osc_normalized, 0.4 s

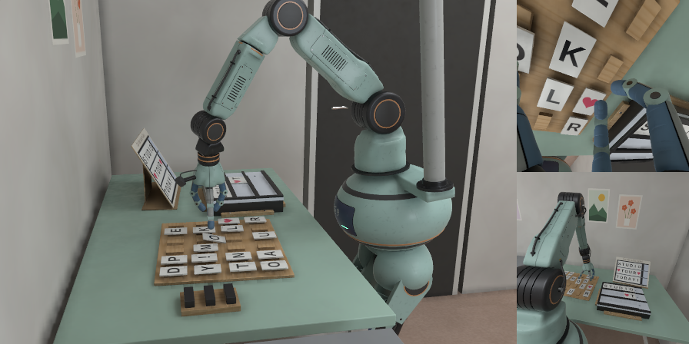R 459 -43 65, -1 -22 -97, -7 -97 22, 80, tips 0 -105 134, 17 10 147, -18 7 146. Base. Camera 612 1329 541, -20 -94 -26, -98 21 0

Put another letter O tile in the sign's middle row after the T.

[-0.001, 0.000, -0.095, -0.010, 0.000, 0.000, -0.15, 0.000, -0.009, -0.005, 0.000, 0.000, 0.000, 0.000, 0.000, 0.000, 0.000, 0.000, 0.000]
